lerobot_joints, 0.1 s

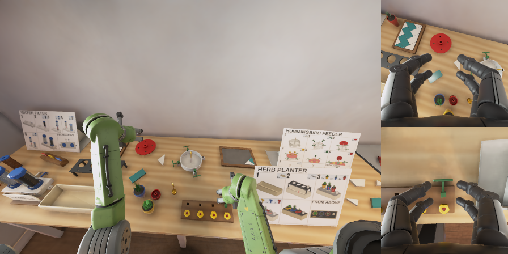R joints 0 -67 81 92 140 115 -122, 362 -204 81, 22 -3 -98, -11 -99 0, 46, tips 18 -31 147, 18 30 147, -18 31 146, -18 -31 146. L joints 7 -24 94 69 42 -122 133, 568 258 330, 64 8 -77, 14 -99 1, 46, tips 18 31 147, 18 -31 147, -18 -33 147, -18 33 147. Torso joints 789. Base. Camera 116 -4 766, 76 -4 -65, -5 -100 0
{"right_j1.pos": 0.0, "right_j2.pos": -66.6, "right_j3.pos": 81.4, "right_j4.pos": 91.6, "right_j5.pos": 140.4, "right_j6.pos": 114.9, "right_j7.pos": -121.9, "right_grip.pos": 36, "right_thumb_x.pos": 18.4, "right_thumb_y.pos": -31.1, "right_thumb_z.pos": 146.8, "right_index_x.pos": 18.4, "right_index_y.pos": 30.5, "right_index_z.pos": 146.7, "right_middle_x.pos": -18.4, "right_middle_y.pos": 30.8, "right_middle_z.pos": 146.3, "right_ring_x.pos": -18.4, "right_ring_y.pos": -31.3, "right_ring_z.pos": 146.4, "left_j1.pos": 6.9, "left_j2.pos": -24.2, "left_j3.pos": 93.7, "left_j4.pos": 69.2, "left_j5.pos": 41.9, "left_j6.pos": -122.3, "left_j7.pos": 133.1, "left_grip.pos": 37, "left_thumb_x.pos": 18.4, "left_thumb_y.pos": 30.9, "left_thumb_z.pos": 146.7, "left_index_x.pos": 18.4, "left_index_y.pos": -31.2, "left_index_z.pos": 146.7, "left_middle_x.pos": -18.4, "left_middle_y.pos": -32.5, "left_middle_z.pos": 146.6, "left_ring_x.pos": -18.4, "left_ring_y.pos": 32.9, "left_ring_z.pos": 146.6, "t1.pos": 789.1, "forward.pos": 0.0, "left.pos": 0.0, "turn_left.pos": 0.0}

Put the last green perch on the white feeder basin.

{"right_j1.pos": -0.7, "right_j2.pos": -65.0, "right_j3.pos": 78.9, "right_j4.pos": 90.6, "right_j5.pos": 141.8, "right_j6.pos": 112.3, "right_j7.pos": -120.3, "right_grip.pos": 36, "right_thumb_x.pos": 18.4, "right_thumb_y.pos": -31.2, "right_thumb_z.pos": 146.8, "right_index_x.pos": 18.4, "right_index_y.pos": 30.2, "right_index_z.pos": 146.7, "right_middle_x.pos": -18.4, "right_middle_y.pos": 30.5, "right_middle_z.pos": 146.2, "right_ring_x.pos": -18.4, "right_ring_y.pos": -31.4, "right_ring_z.pos": 146.4, "left_j1.pos": 6.9, "left_j2.pos": -24.2, "left_j3.pos": 93.8, "left_j4.pos": 69.2, "left_j5.pos": 41.9, "left_j6.pos": -122.3, "left_j7.pos": 133.1, "left_grip.pos": 36, "left_thumb_x.pos": 18.4, "left_thumb_y.pos": 30.8, "left_thumb_z.pos": 146.7, "left_index_x.pos": 18.4, "left_index_y.pos": -31.1, "left_index_z.pos": 146.7, "left_middle_x.pos": -18.4, "left_middle_y.pos": -32.1, "left_middle_z.pos": 147.2, "left_ring_x.pos": -18.4, "left_ring_y.pos": 32.8, "left_ring_z.pos": 146.1, "t1.pos": 789.0, "forward.pos": 0.1, "left.pos": 0.1, "turn_left.pos": 0.0}
